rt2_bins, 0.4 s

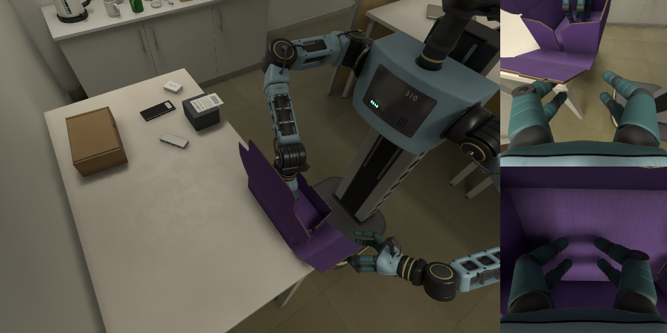R 467 -28 816, 1 0 -100, 0 100 0, 34, tips 19 -28 130, 19 22 129, -19 29 130, -19 -26 130. L 391 228 834, 25 -83 -49, -97 -24 -9, 51, tips 18 34 131, 19 -33 131, -19 -34 131, -19 34 131. Base. Camera 826 298 1618, -34 -49 -80, -84 54 3

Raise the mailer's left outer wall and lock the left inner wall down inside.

0 128 128 128 128 128 128 160 128 128 128 128 128 128 128 128 128 128 128 128 133 95 132 144 93 124 110 128 132 128 128 121 128 128 123 128 128 134 128 128 128 128
